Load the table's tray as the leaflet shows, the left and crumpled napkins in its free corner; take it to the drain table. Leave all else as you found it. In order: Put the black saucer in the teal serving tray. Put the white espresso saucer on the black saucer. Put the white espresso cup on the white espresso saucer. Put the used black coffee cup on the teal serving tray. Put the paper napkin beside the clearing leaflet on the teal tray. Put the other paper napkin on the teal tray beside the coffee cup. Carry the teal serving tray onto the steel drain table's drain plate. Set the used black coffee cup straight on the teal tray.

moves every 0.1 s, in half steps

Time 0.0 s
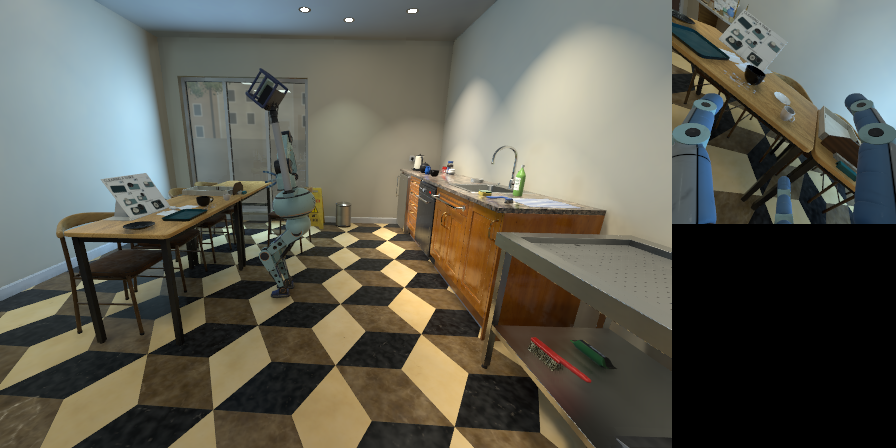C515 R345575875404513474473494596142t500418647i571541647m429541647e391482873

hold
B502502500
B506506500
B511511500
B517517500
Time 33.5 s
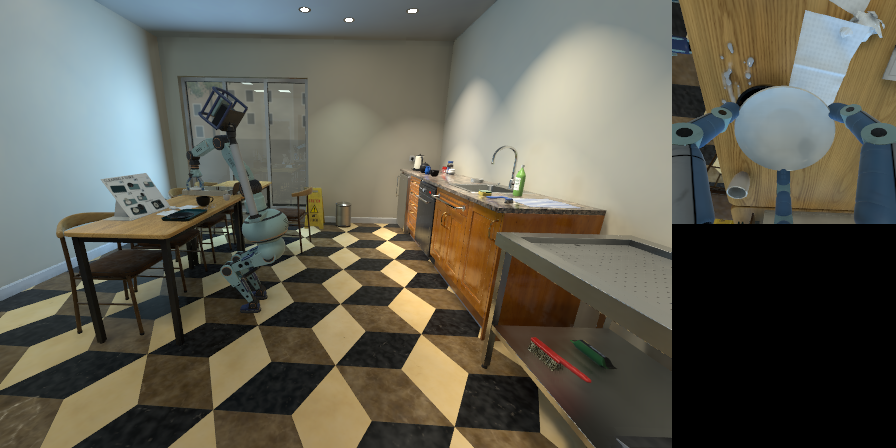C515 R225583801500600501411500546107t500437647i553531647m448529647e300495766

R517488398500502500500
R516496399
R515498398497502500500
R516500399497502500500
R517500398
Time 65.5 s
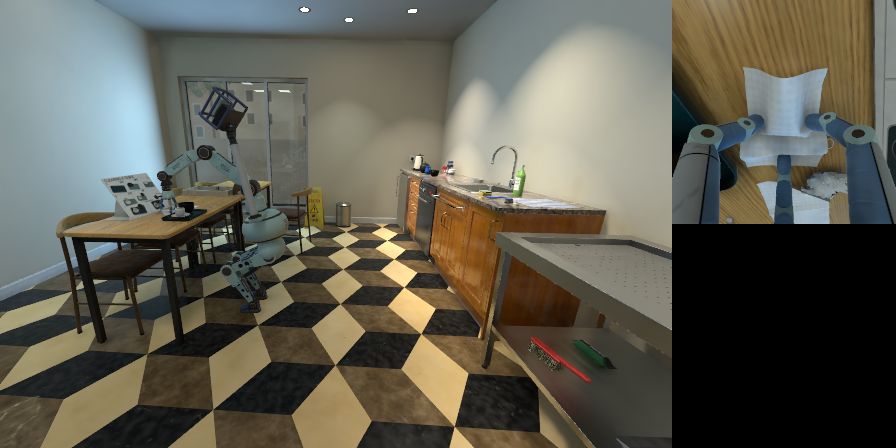C515 R200617745500600500435500576051t500468647i529517647m471517647e277513748

Rt500510497i487492496m513492496
Rt500516494i479488491m521488491
Rt500518494i479488491m521488491
Rt500513496i485491494m515491494
R500502500t500506499i494497499m506496499
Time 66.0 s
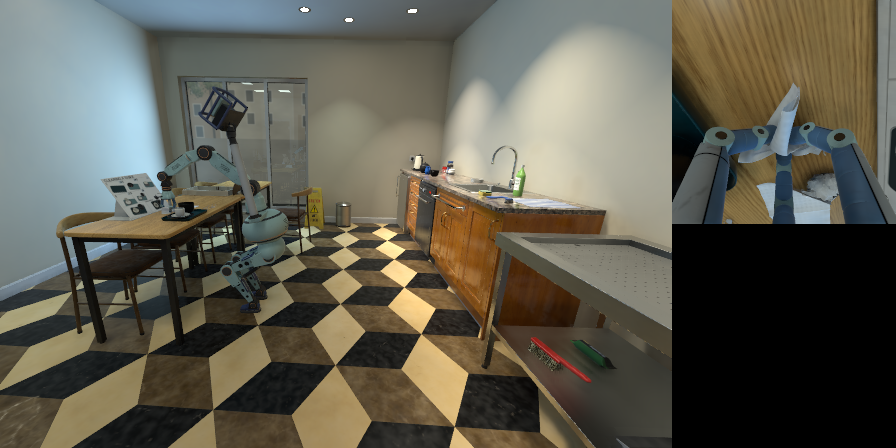C515 R200618745500600500435500576005t500487640i508504638m492504638e277513749

R500504500t500500502i501501503m499501503
R500504500t500497503i504503504m497503504
R500504500t500497503i504503504m496503504
R500506500t500497503i504503503m496503503
Rt500497503i503502503m497502503
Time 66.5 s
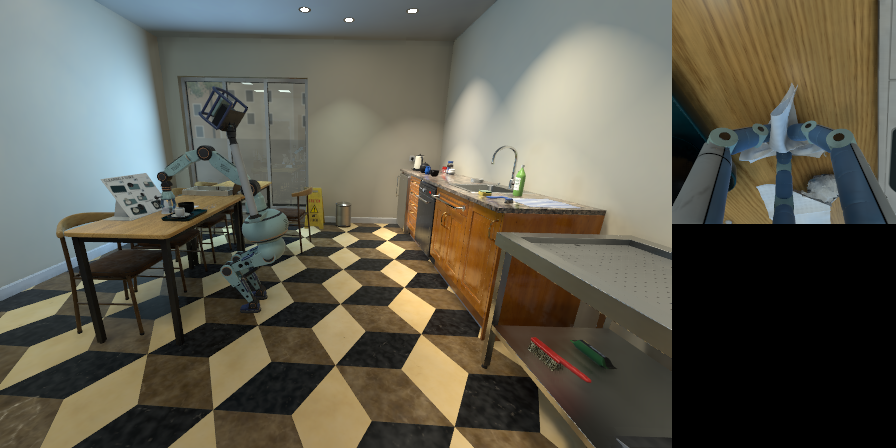C515 R200618745500600500435500576010t500486642i511507643m489507643e277513748

R500506500i503502503m496502503
Rt500500501i498499500m502499500
R502506499t500506498i491495495m509495495
Rt500511495i485491491m515491491
R500504500t500510496
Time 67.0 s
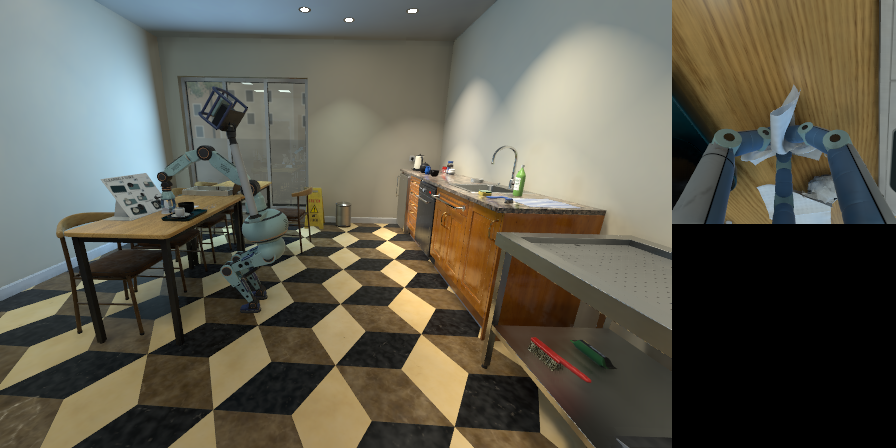C515 R200618745500600500435500576002t500490642i508504641m492504642e277513748

Rt500508497i488494493m512493493
Ri488494493
Rt500509496i488493493
Rm513493492
Ri487493492
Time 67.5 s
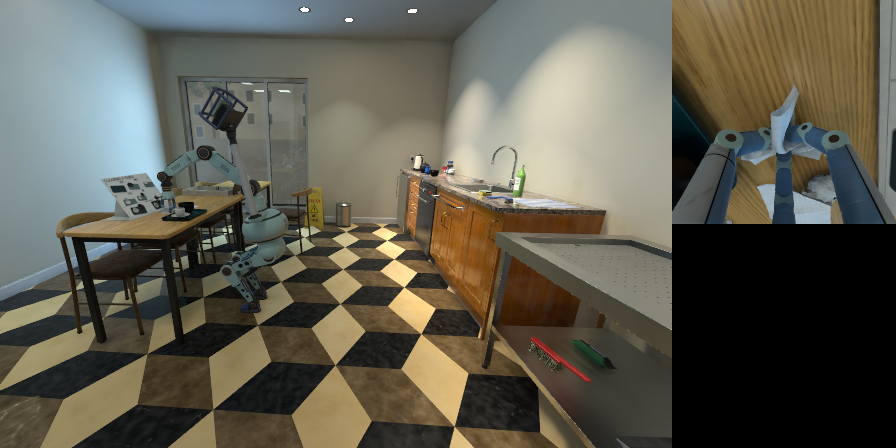C515 R200618745500600500435500576002t500491643i508504642m492505642e277513748

R500492500
R501478502m513492492
R501462502
R501450502t500510495
R506442500498496504500m514492491
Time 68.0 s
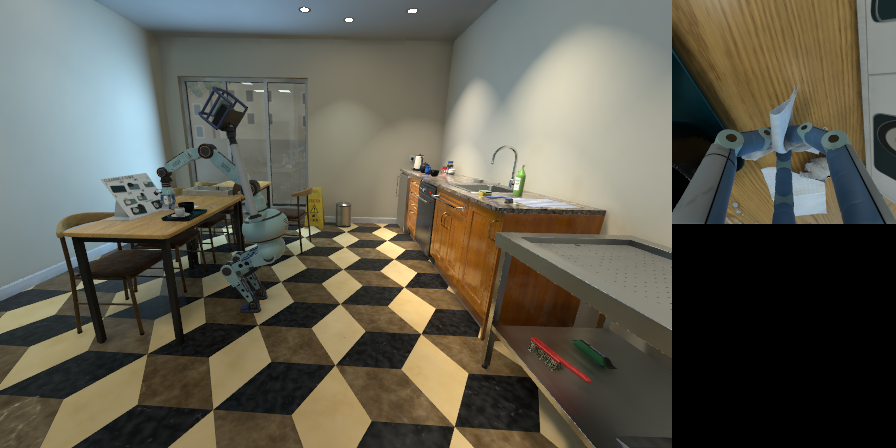C515 R201609745499600500435500576002t500491643i508504643m492504643e280510749

R508434501495492507500i486492491
R515424503492486509500
R524414503491482513500
R536420505489478518500
R549442505486476520500
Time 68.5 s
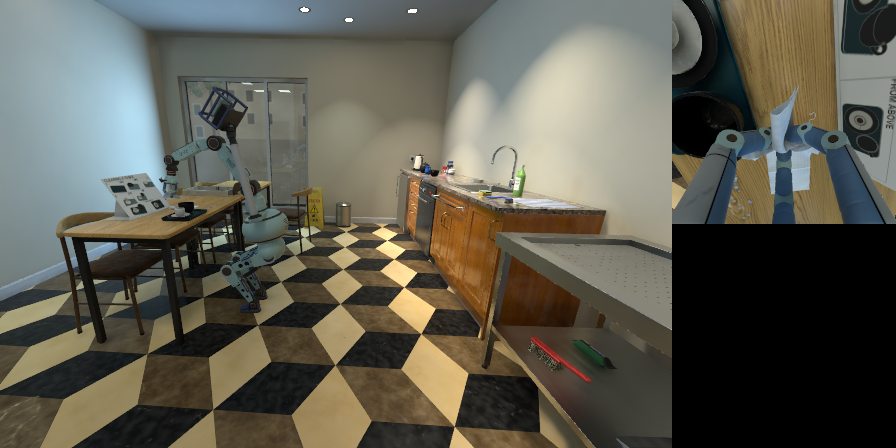C515 R207589746487599490424496565002t500491643i508504643m492504643e295497751

R568468505487476522500
R586488505489478520500
R596504504490480519500
R600518506492480518500
R600530506493482517500
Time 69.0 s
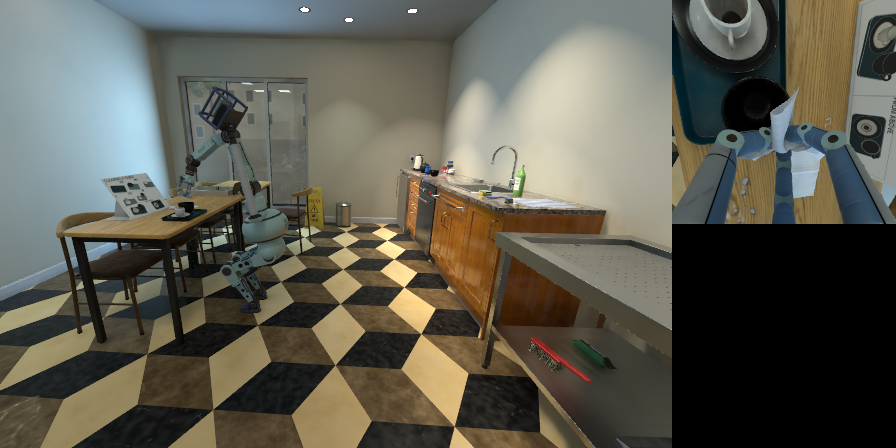C515 R230588747471593477414486550002t500491643i508504643m492504643e320484752

R596538504495484515500
R595544503496486514500
R589546502496488514500
R572546501496490511500
R550544499498492507500
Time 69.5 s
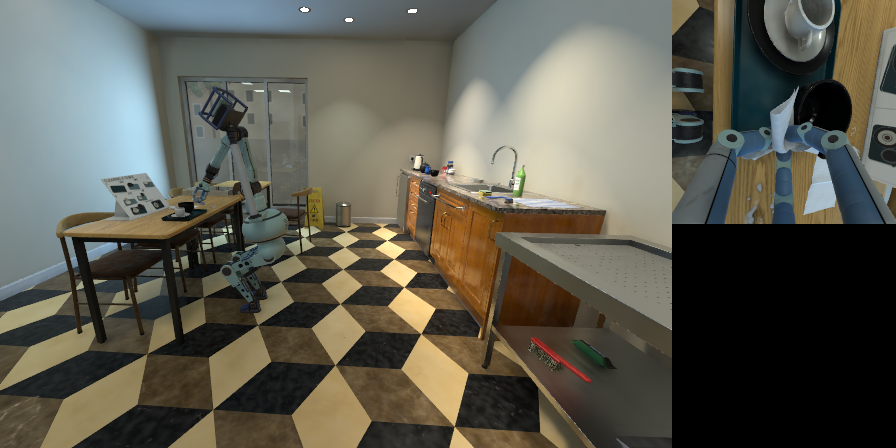C515 R253600748462588470412476541002t500491643i508504643m492504643e334481749

R529544496498494504500
R513546494498496501500
R503542495
R496536495500498500500
R497524497t500508496i488493493m512493493
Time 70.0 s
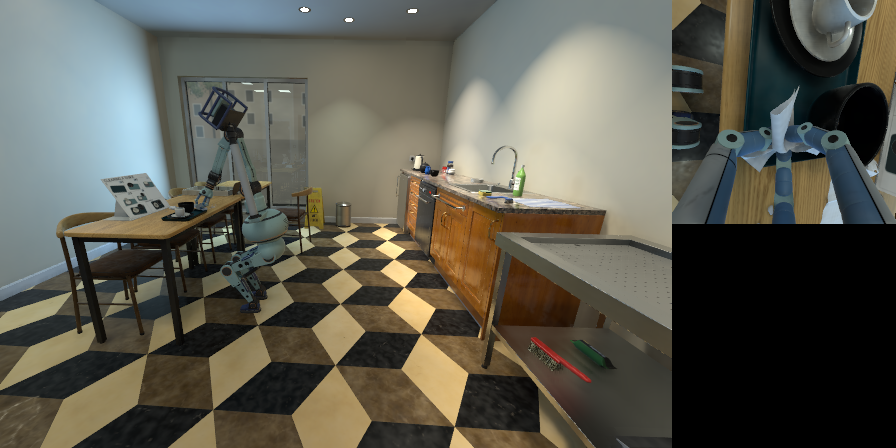C515 R255610747462587468411475539002t500491643i508504643m492504643e326483752

Rt500498499i499499498m502499498
R500502500t500487503i510506503m490506503
Rt500484503i515509503m486509503
Rt500485503i515510504m484510504
Rt500493501i509506502m491505502
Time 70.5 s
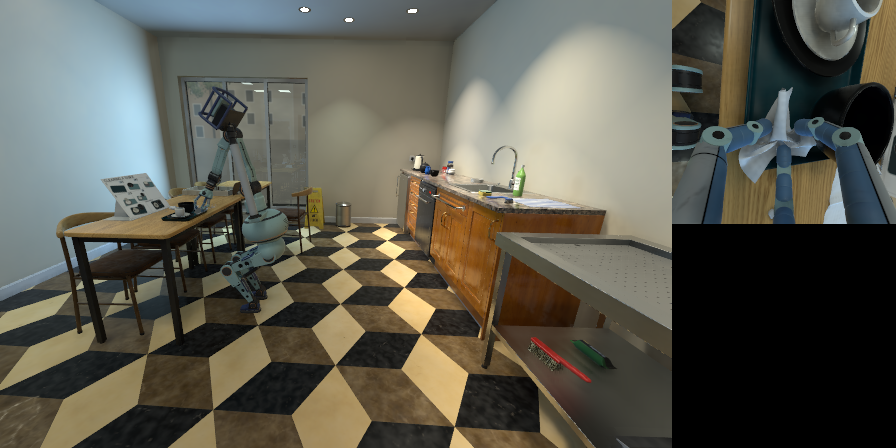C515 R255611747462587468411475539030t500476646i519511646m481511646e324483752

Ri503502501
hold
hold
hold
hold
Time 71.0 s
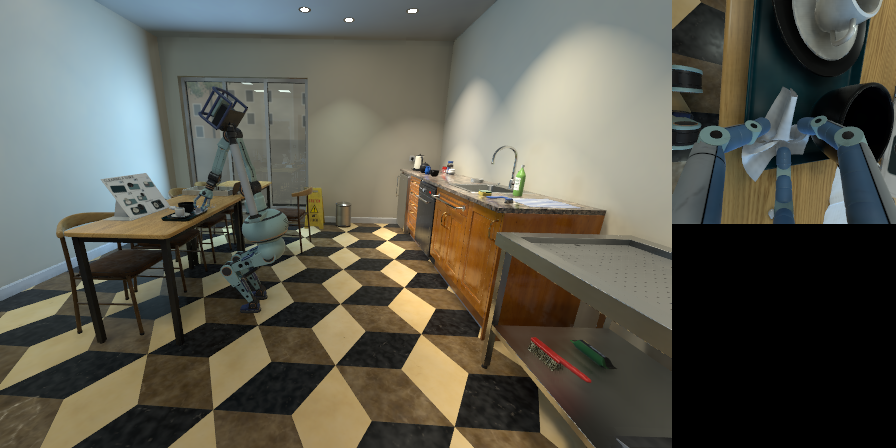C515 R255611747462587468411475539036t500474646i522513647m477513647e324483752

R503482503
R502464506502500499500t500498500i502501500m499501500
R495450512503502495500
R483442517505502490500
R467430526510504484500
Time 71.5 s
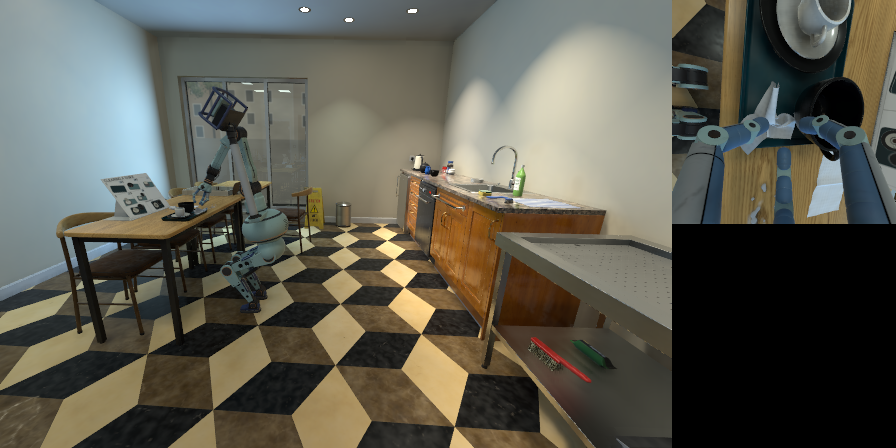C515 R253599750466589471411478539040t500472646i524514647m476514647e333481750

R449426533514506480500
R428446539517508477500
R409472539517508477500
R400492534516506478500
R397500528514504483500
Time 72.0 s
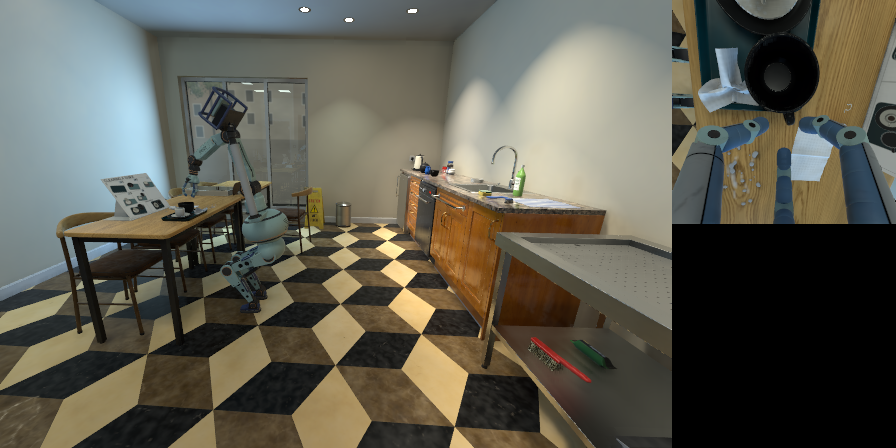C515 R231589759484598486410491542040t500472646i524514647m476514647e320485753

R397512525512504487500
R400524525511504488500
R402532524509504489500
R403538523508504491500
R405540521509504492500
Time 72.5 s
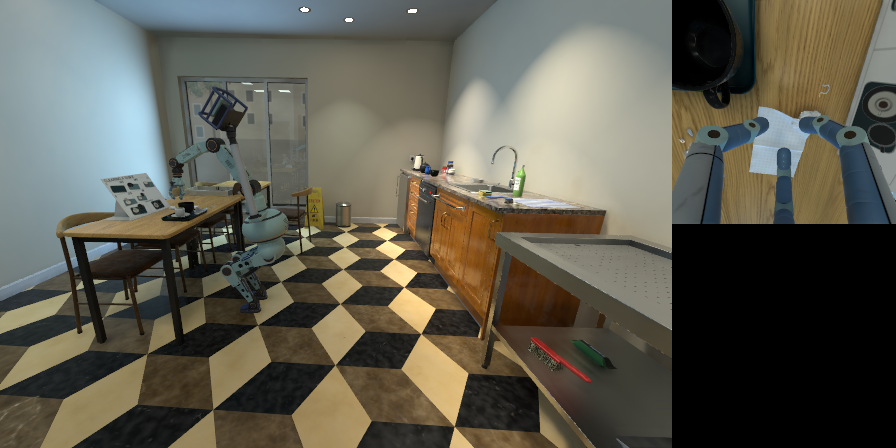C515 R205597766496600495411498545040t500472646i524514647m476514647e291500757

R412540521508504493500
R429538516506502495500
R450536512505502496500
R471532506
R486528502501500502500
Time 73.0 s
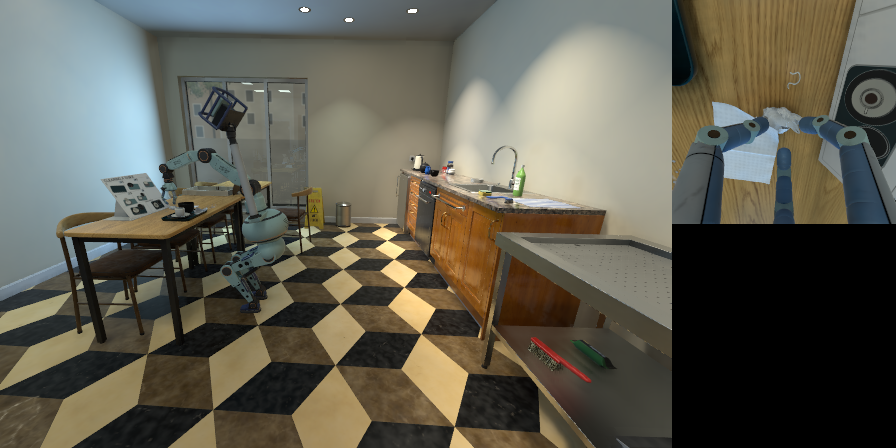C515 R191607769501600500411501546040t500472646i524514647m476514647e274518758

R496516501
hold
R500500500
hold
hold
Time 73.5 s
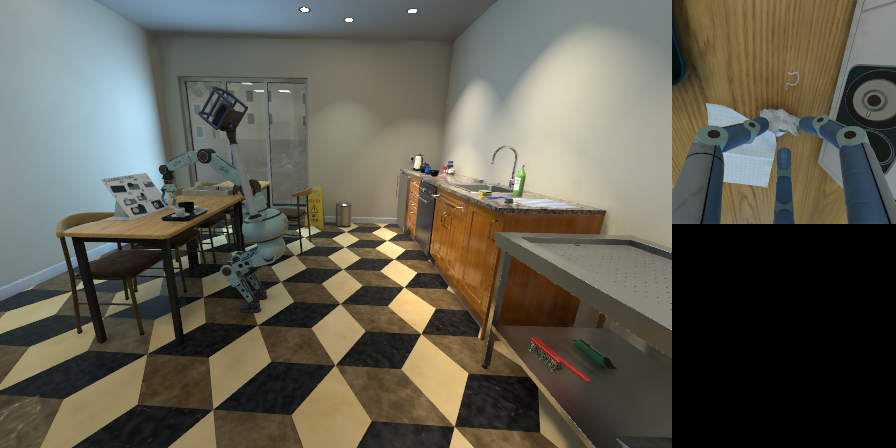C515 R190608769500600500411500546040t500472646i524514647m476514647e273519758

R500510494
R501520489
R501526489
R500528494
R500526497
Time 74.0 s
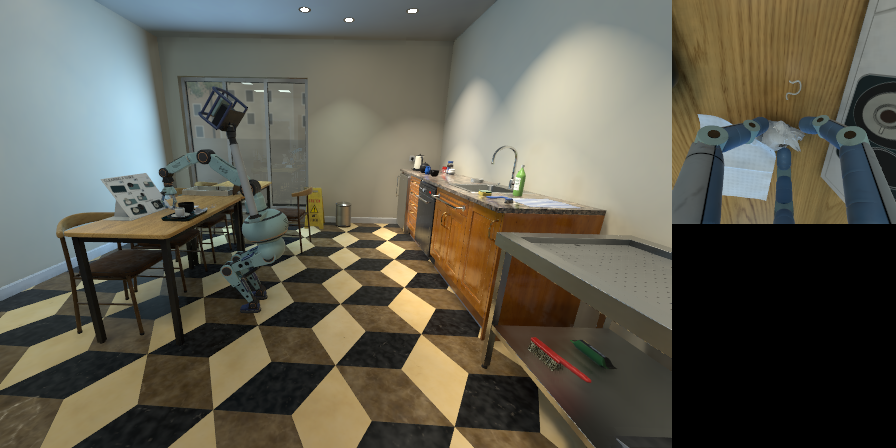C515 R191614767500600500411500546040t500472646i524514647m476514647e272520758

R500522500
R500512500
hold
Rm499500500
Rt500504500i495497500m504498500
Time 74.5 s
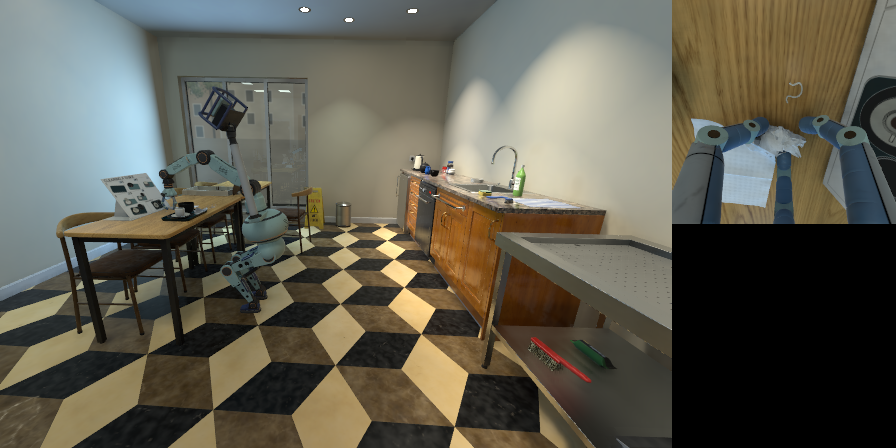C515 R191616767500600500411500546040t500472646i524514647m476514646e271521758

hold
Rt500504500
Rt500505500i495497500m504497500
Ri495497500m504497500
Rt500505500m504497500
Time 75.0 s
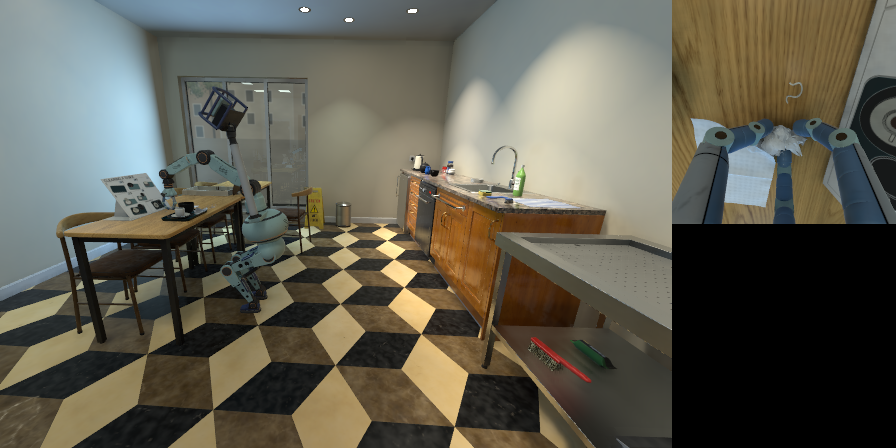C515 R191616767500600500411500546027t500478647i517510647m480512647e271521758

Rt500505500i495497500m505497500
Rt500505500i495497500m505496500
Rt500506500i495497500m506496500
Rt500506500i495497500m506495499
Rt500507499i494497499m507495498
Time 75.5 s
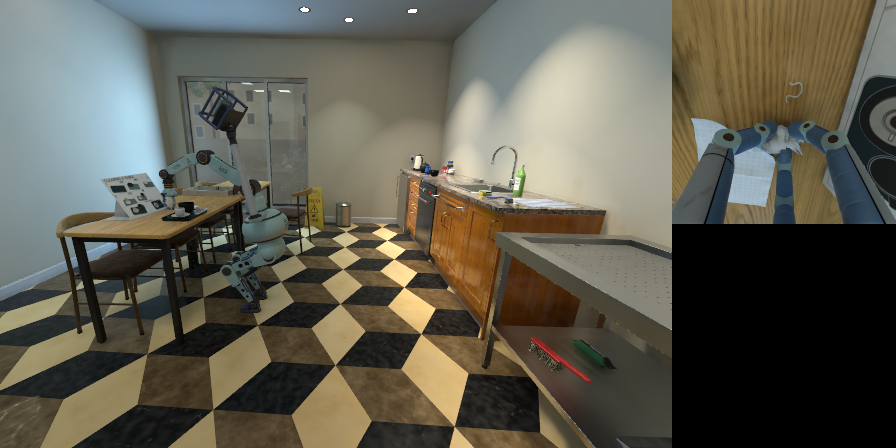C515 R191616767500600500411500546018t500482648i512507648m483510648e271521758

Rt500508499i494496499m503497498
Rt500508499i494496499
Rt500502499i494496499
Ri493496499
Ri493496498
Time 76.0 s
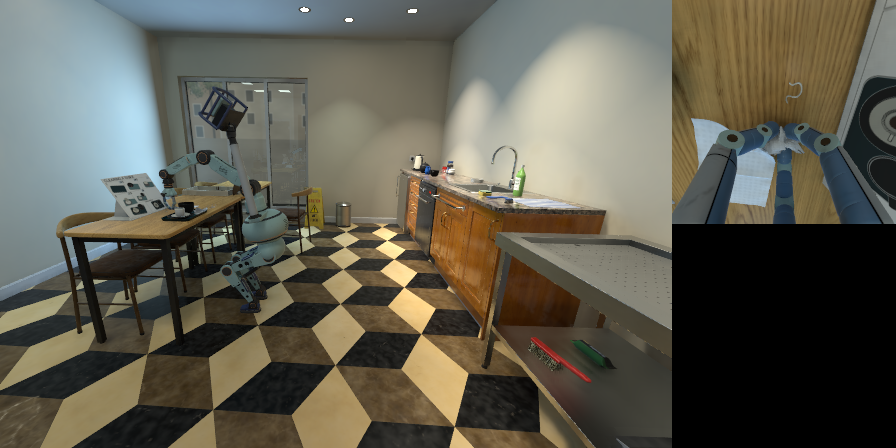C515 R191616767500600500411500546013t500485648i507504649m483510648e271521758

Ri492496499m503498499
Rt500509497i491495495m509494496
Rt500514494i486492490m515491492
Rt500518492i481489485m520488489
R499498498t500516492
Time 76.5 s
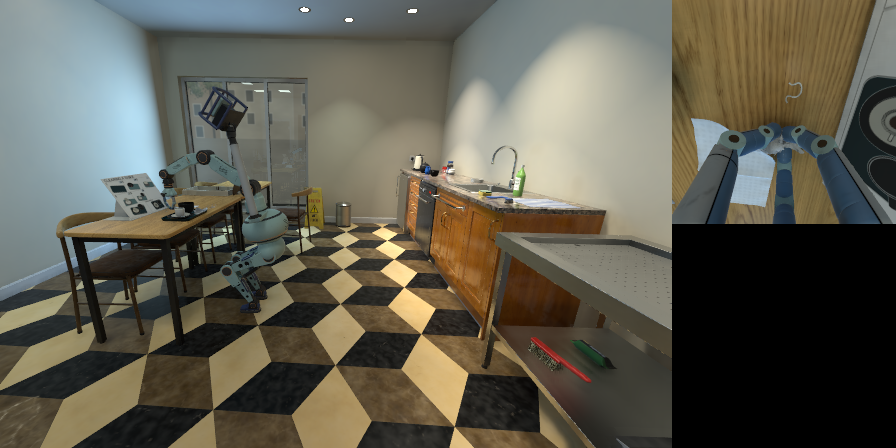C515 R191616767500600500411500546006t500488647i503503647m486509646e271521758

R496490495
R493480492i484490487
R493470492
R495462497
R496456498
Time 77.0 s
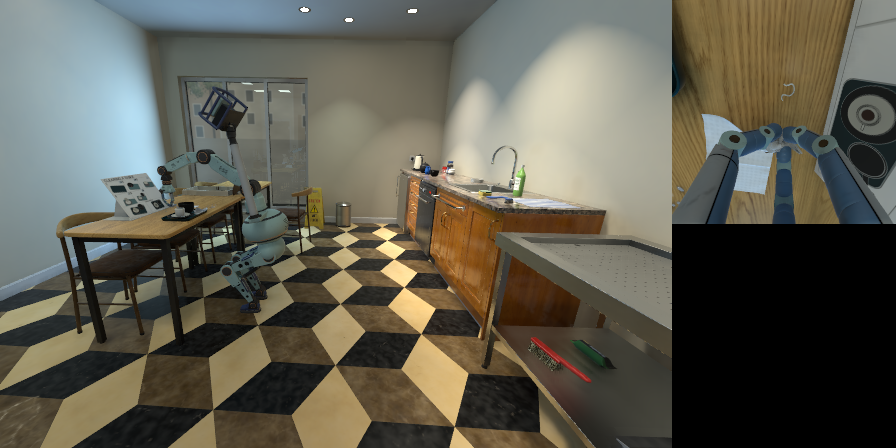C515 R189609766500600500411500546005t500489647i503503647m487508646e272520757

R499458498i484489488
R499468498
R499480498
hold
hold
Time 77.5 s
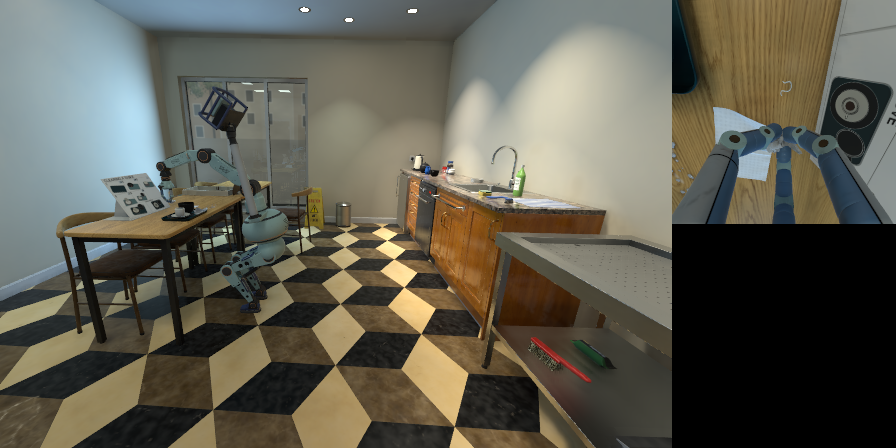C515 R189602765500600500411500546005t500489647i503503647m487508646e273518757

hold
hold
hold
R501482502500502500500
R506462500500506500500
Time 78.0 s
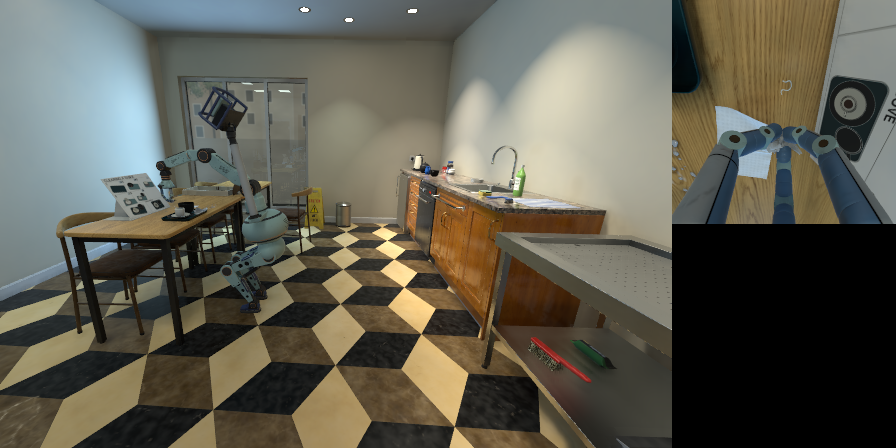C515 R189600765500600500412500547005t500489647i503503647m486508646e274518757

R530448495498516501500
R557448490496526501500
R580460486494532502500
R595478484494536502500
R602492480494538502500
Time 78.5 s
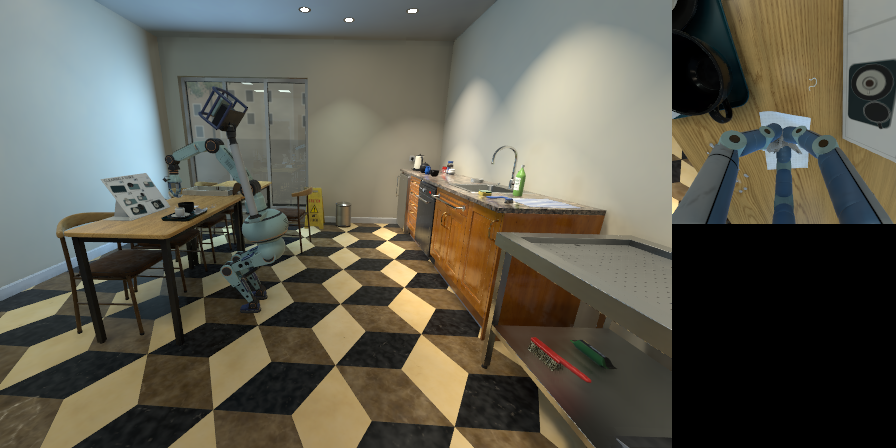C515 R205590763497600497425500566005t500489647i503503647m486508646e290501755

R605496481493538501500
R599498480494536500500
R591500482494536500500
R582502482492536499500
R576500484492536499500
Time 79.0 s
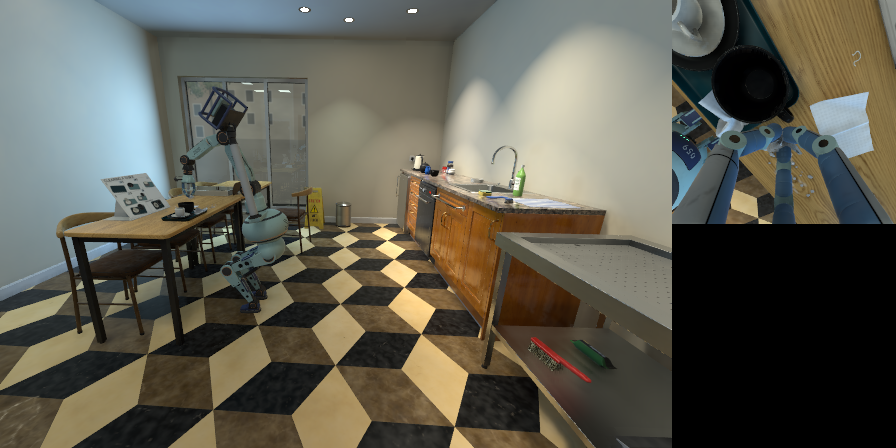C515 R233590757493599492455505589005t500489647i503503647m486507646e312488753

R568500484493536498500
R561500485493538498500
R551500485492538499500
R544500486492536499500
R541504486492536499500
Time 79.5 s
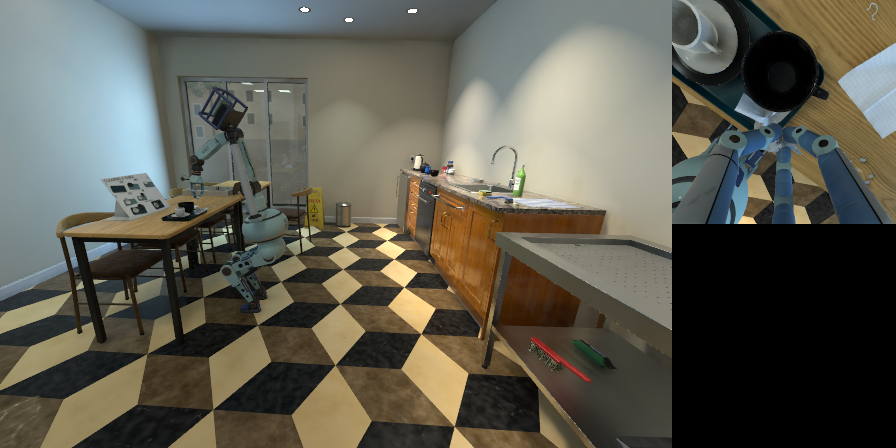C515 R247590753490599487489511599005t500489647i503503647m486507646e326483751

R541508486492536499500
R536518487492536499500
R531530489493534498500
R518548493495522497500
R505560496496510498500
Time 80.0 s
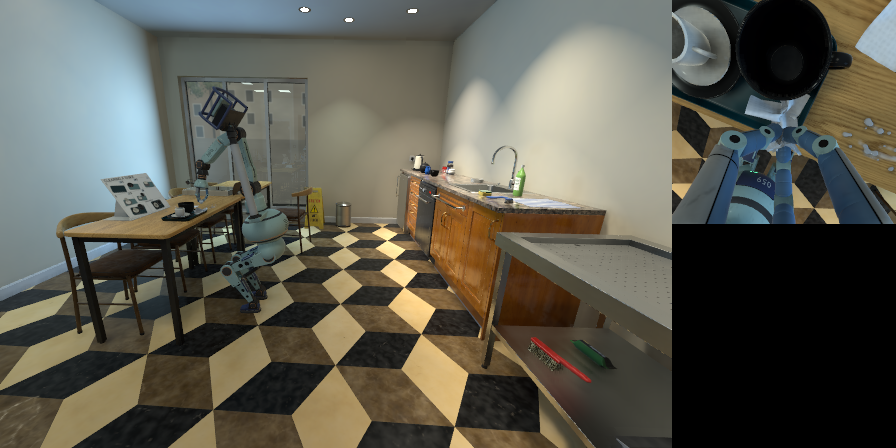C515 R255599750487598484516518597005t500489647i503504647m486507646e331482751

R497560497
R497550497500502500500
R497540497
R499534498t500513493
R499520498t500505496i494494493m510496494
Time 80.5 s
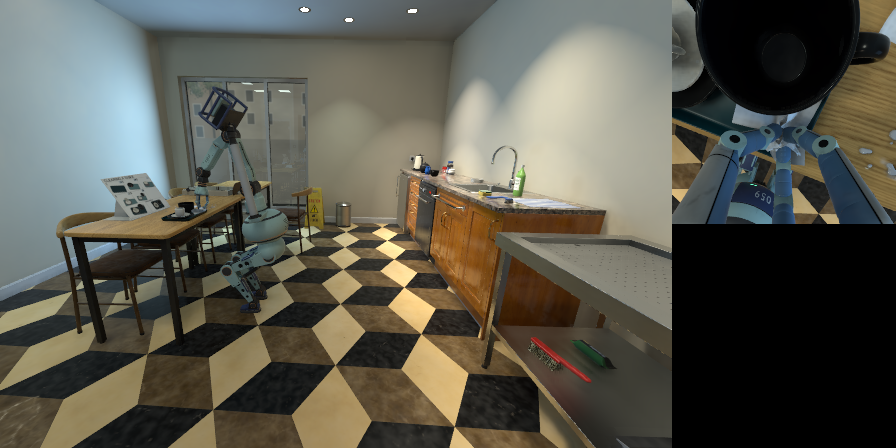C515 R254610750487598484518518597005t500489647i503504647m486507646e321484752

Rt500490499i511505499m496503499
Rt500480500i523512500m487509500
Rt500480500i524514500m485509500
Rt500483500i520511501m486508501
Rt500494500i509505500m494503500
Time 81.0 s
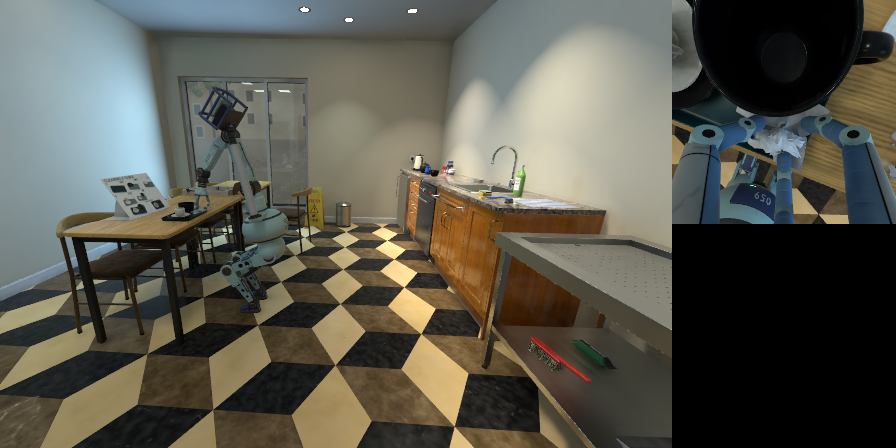C515 R254611750487598484517518597051t500465646i528516646m471517646e320484752

Rt500499500
Rt500503500i499500500m501499500
hold
hold
hold
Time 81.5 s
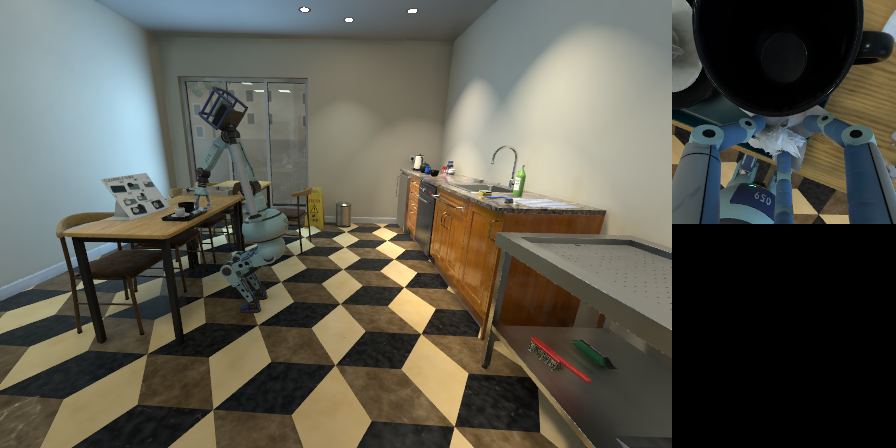C515 R254611750487598484517518597049t500467646i528517646m472516646e320484752

hold
R501486502
R503472503
R504460502
R501454502
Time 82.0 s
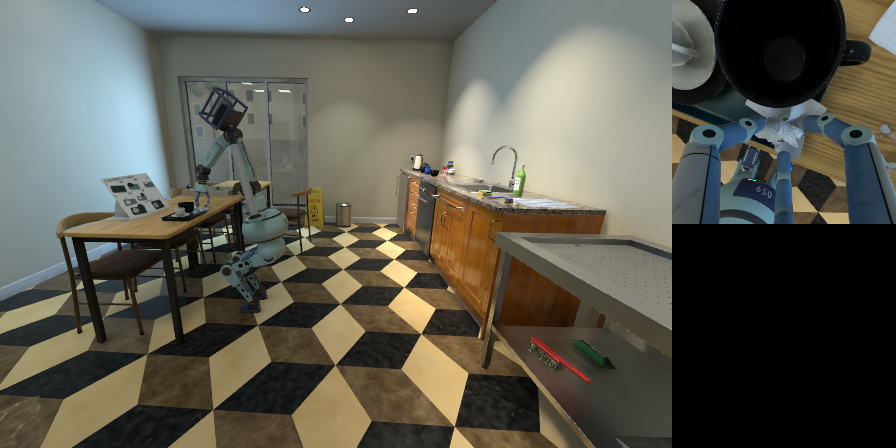C515 R254604750487598484517518597049t500467646i528517646m472516646e325483751

R500450500500500500500
R500448500
R500458500
R500472500
R500488500
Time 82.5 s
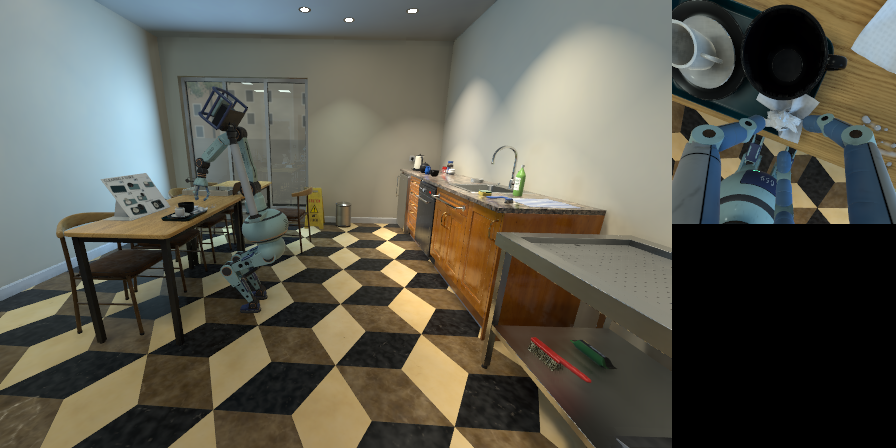C515 R254593750487598484517518597049t500467646i528517646m472516646e333481750

R500496500
hold
hold
hold
B499502500
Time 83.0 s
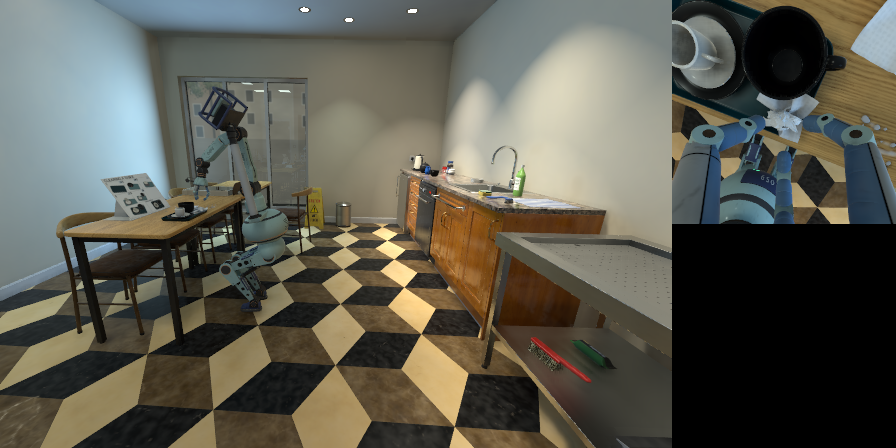C515 R254593750487598484517518597049t500467646i528517646m472516646e333481750

B496505500
B492509500
B489513500
B487517500
B485520500
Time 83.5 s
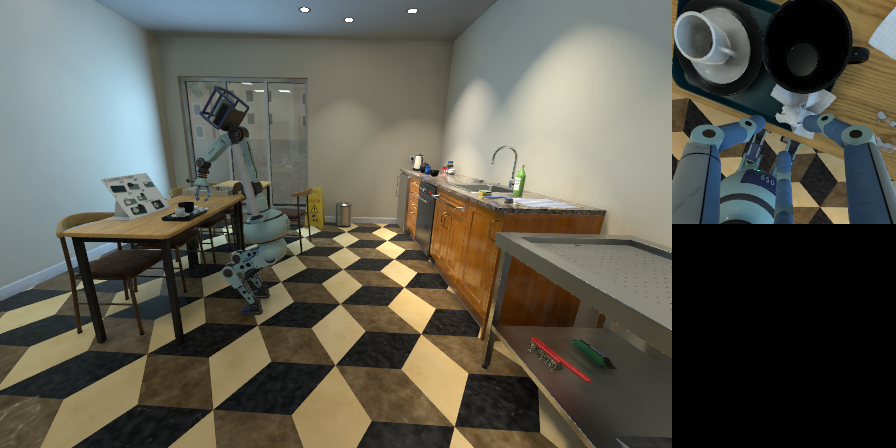C515 R259593744487598484517518597049t500467646i528517646m472516646e337481745

B482523500
B479526500
B477529500
B476532500
B474534500
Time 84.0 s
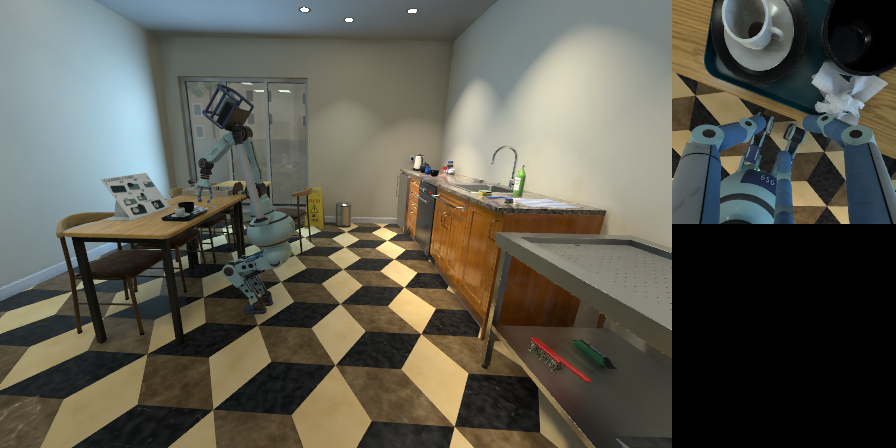C515 R271593728487598484517518597049t500467646i528517646m472516646e349481730

R500500500 B472535500
B471536500
B470537500
B470539500
B470539500
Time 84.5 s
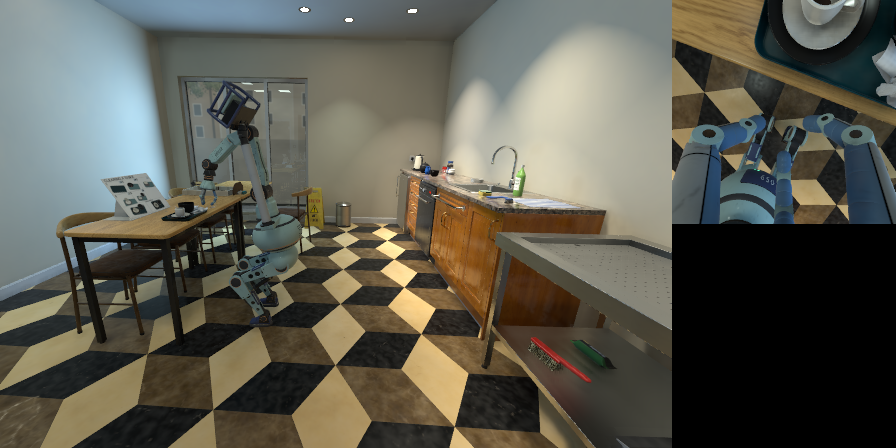C515 R287593708487598484517518597049t500467646i528517646m472516646e364481710

B470539500
B470538500
B470537500
B471537499
B472536499
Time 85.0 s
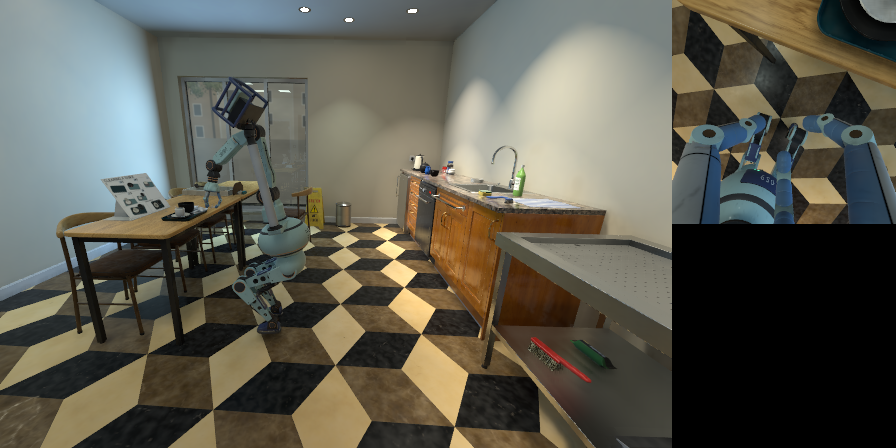C515 R302593687487598484517518597049t500467646i528517646m472516646e380481689

B474533500
B476530500
B478528500
B480525500
B483522500
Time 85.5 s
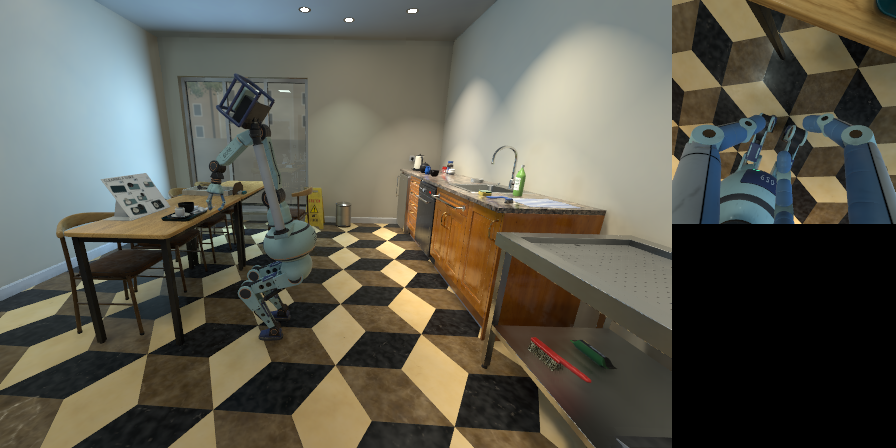C515 R314593671487598484517518597049t500467646i528517646m472516646e392481672

B485519500
B488516500
B491512500
B493508500
B496505500
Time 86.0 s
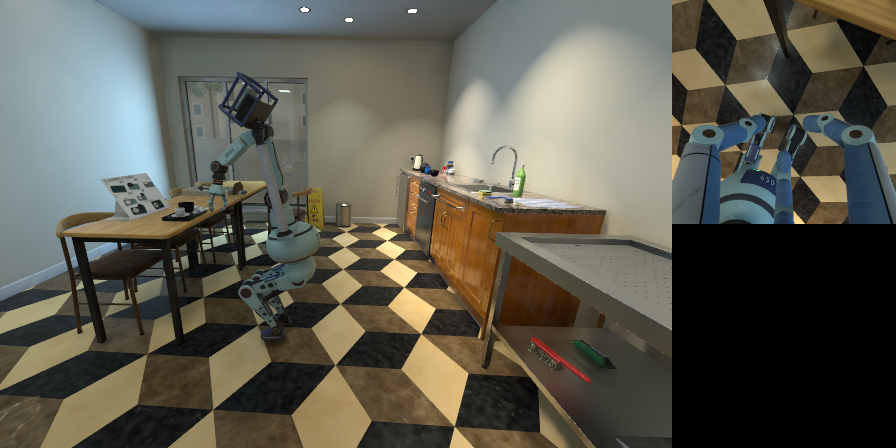C515 R319593664487598484517518597049t500467646i528517646m472516646e398481664

hold
hold
hold
hold
hold
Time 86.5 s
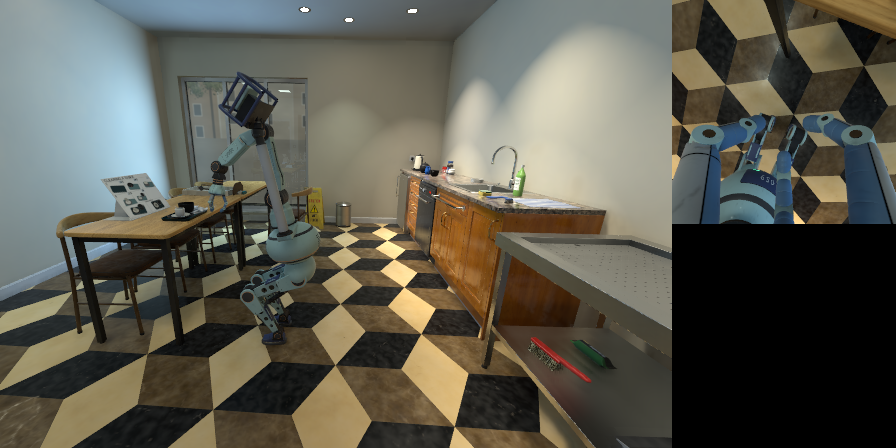C515 R320593664487598484517518597049t500467646i528517646m472516646e398481664

hold
R491498511504502505500t500504500i497498500m504498500
R480498523506506510500i498499500m502499500
R466496537510508518500t500504499i495497499m506497499
R455496549514510522500t500504500i497498500m503498500
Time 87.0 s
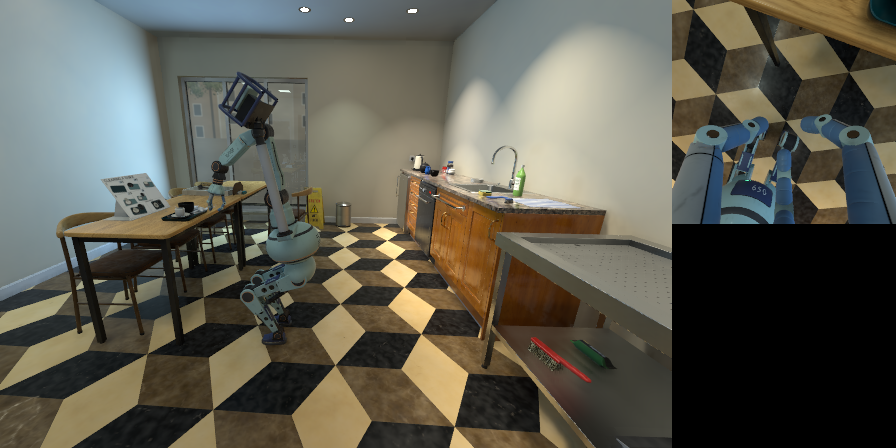C515 R314592670477597490520514597041t500472646i525515646m475514646e399481664

R446494560517514525500t500504500i497498500m504498500
R440494568517514525500i497498501m503498501
R435496572515514524500t500504500m504498500
R432496574514516519500i497498500
R431498576509516513500i497498499m504498499
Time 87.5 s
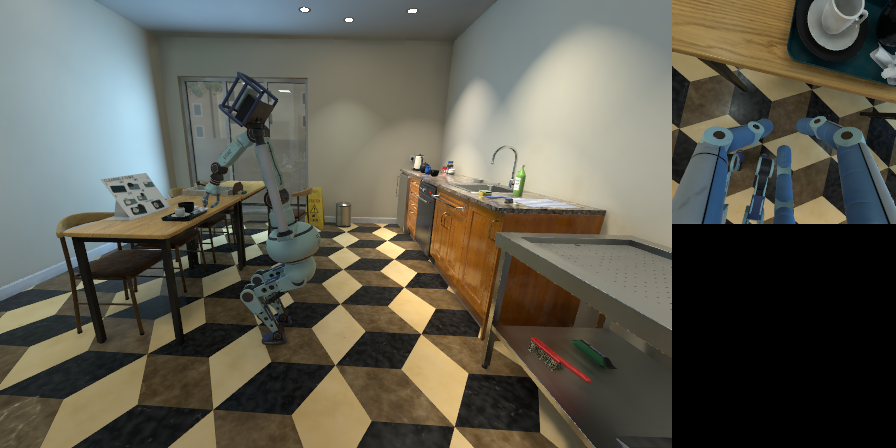C515 R298591687460591506530507595032t500477646i521513647m480512647e392483665

R428500578505514509500t500507498i490494496m510494496
R428504578501512502500t500501500i497498499m503498499
R431508576496512498500t500506498i493496497m507496497
R432520577492512497500t500497501i504502502m495503502
R434530576489510496500
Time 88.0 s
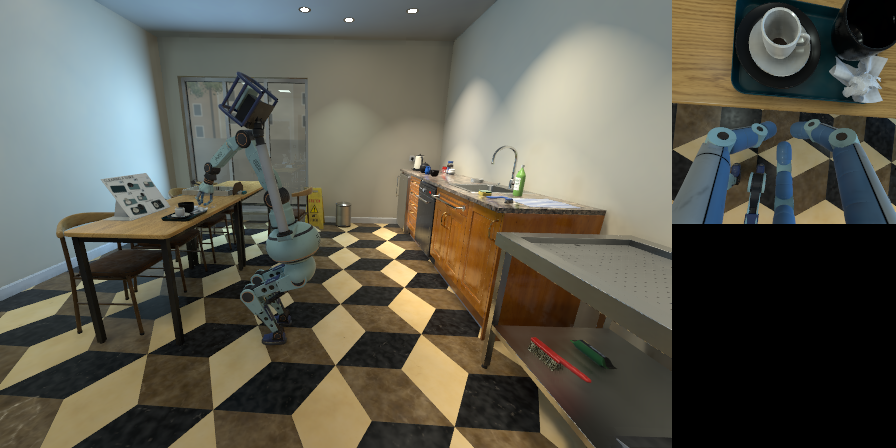C515 R279593708460591509541510591018t500482645i515509644m486508644e373490673

R435538572487510498500
R441540564487508498500i502501501
R452538552489506499500
R465536536493504501500
R480530520497502500500
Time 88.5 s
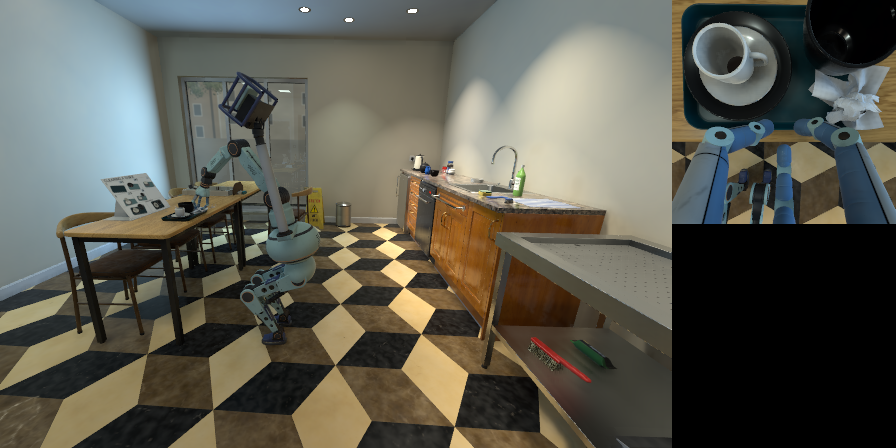C515 R265604723463593501547518586028t500478646i519511646m481511646e356503685

R489526509498502501500
R494516502
hold
hold
hold
